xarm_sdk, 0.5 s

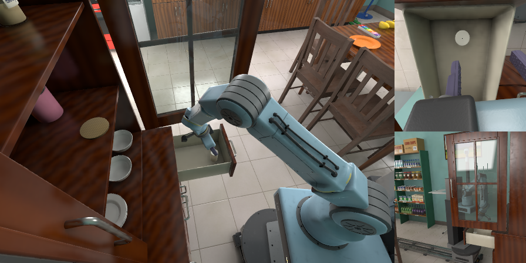R 456 -331 815, -32 -14 -94, -45 89 2, 72. Base. Camera 455 183 1542, 6 -61 -79, -100 -9 -1
arm.set_servo_cartesian([455.6, -331.1, 815.2, 178.8, -20.7, -152.9])
arm.set_gripper_position(850)
base.move(0.0, 0.0, 0.0)

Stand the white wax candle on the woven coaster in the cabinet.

arm.set_servo_cartesian([459.0, -354.3, 733.7, 180.0, -26.0, -159.3])
